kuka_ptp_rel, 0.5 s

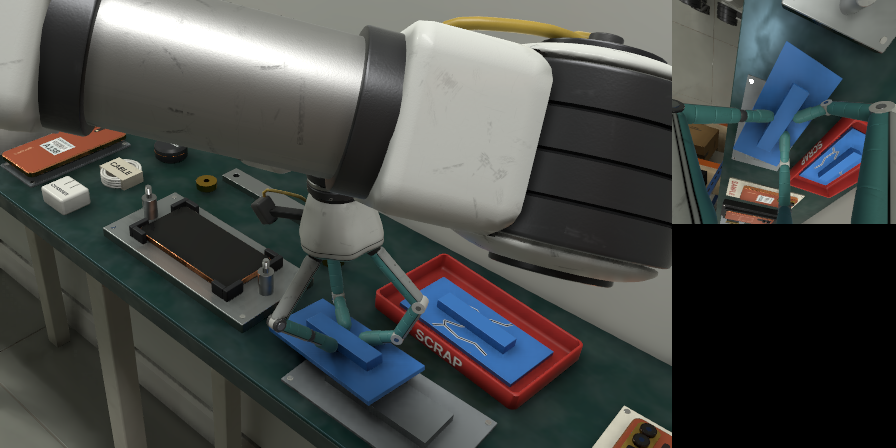R joints 77 53 -112 123 62 -77 85, 441 -242 14, 0 -15 -99, 99 -13 2, 27, tips 0 -21 167, 16 10 166, -16 11 166. Torso joints 444. Base. Camera -36 -615 623, 62 53 -58, 68 -73 6

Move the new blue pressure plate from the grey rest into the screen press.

PTP_REL {A1 0.61, A2 0.27, A3 0.47, A4 0.65, A5 0.73, A6 -0.68, A7 -0.32}
GRIP(12.0)
SET_thumb({thumb_x 0.0, thumb_y 1.9, thumb_z -1.2})
SET_index({index_x 0.6, index_y -1.5, index_z -0.1})
SET_middle({middle_x 0.5, middle_y -1.1, middle_z 0.5})
